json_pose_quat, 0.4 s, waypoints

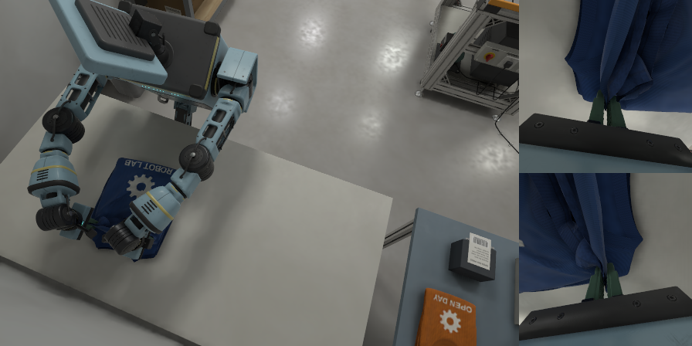R 649 -116 68, -18 -1 -98, 98 -2 -18, 7. L 648 98 64, -18 0 -98, -98 0 18, 7. Base. Camera 779 500 1159, -42 -8 -91, -28 96 4
{"right": {"position": [0.649, -0.116, 0.068], "rotation": [0.059, -0.711, -0.698, 0.066], "gripper": 0.007}, "left": {"position": [0.648, 0.098, 0.064], "rotation": [0.066, 0.703, -0.705, -0.065], "gripper": 0.007}, "base": [0.000, 0.000, 0.000]}

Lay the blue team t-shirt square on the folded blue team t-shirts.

{"right": {"position": [0.664, -0.116, 0.064], "rotation": [0.017, -0.713, -0.700, 0.026], "gripper": 0.017}, "left": {"position": [0.663, 0.097, 0.060], "rotation": [0.025, 0.704, -0.709, -0.025], "gripper": 0.017}}
